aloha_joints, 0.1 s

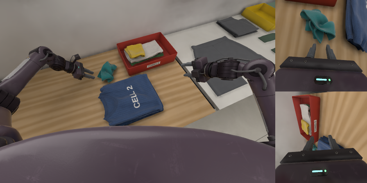R joints -1 50 9 117 -68 -19 -27, 507 -263 200, 58 41 -71, -58 -41 -71, 50. L joints 50 50 -56 56 -67 15 18, 574 317 61, 20 -57 -79, -93 -37 3, 35. Torso joints 805. Base. Head 0 62. Camera 120 0 677, 47 0 -88, 0 -100 0
[0.879, 0.876, -0.974, 0.977, -1.174, 0.269, 0.311, 0.32, -0.025, 0.872, 0.161, 2.038, -1.187, -0.331, -0.467, 0.45, 0.805, 0.000, 0.000, 0.000, 0.001, 1.082]

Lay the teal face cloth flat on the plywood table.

[0.850, 0.868, -0.944, 0.956, -1.164, 0.295, 0.366, 0.32, -0.025, 0.872, 0.161, 2.038, -1.187, -0.331, -0.467, 0.45, 0.805, 0.000, 0.000, 0.000, 0.001, 1.081]
